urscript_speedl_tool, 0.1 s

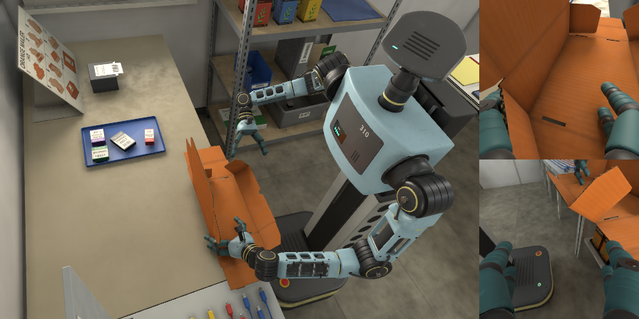R 171 1025 848, 14 44 -89, -99 5 -13, 112, tips 19 -66 131, 19 66 131, -19 66 131, -19 -67 131. L 77 1015 481, -52 53 67, 79 1 61, 104, tips 19 60 131, 19 -61 131, -19 -60 131, -19 61 131. Base. Camera 1794, 10 78 62, 99 -13 0

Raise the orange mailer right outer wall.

speedl(in_tool([-0.052, 0.095, 0.082, -0.04, 0.25, 0.06]), a=5) # right
rq_move(0) # right
set_thumb([0.000, 0.000, 0.000]) # right
set_index([0.000, 0.000, 0.000]) # right
set_middle([0.000, 0.000, 0.000]) # right
set_ring([0.000, 0.000, 0.000]) # right
speedl(in_tool([0.000, 0.000, 0.000, 0.00, 0.00, 0.00]), a=5) # left
rq_move(19) # left
set_thumb([0.000, 0.000, 0.000]) # left
set_index([0.000, 0.000, 0.000]) # left
set_middle([0.000, 0.000, 0.000]) # left
set_ring([0.000, 0.000, 0.000]) # left
set_base([0.000, 0.000, 0.00])
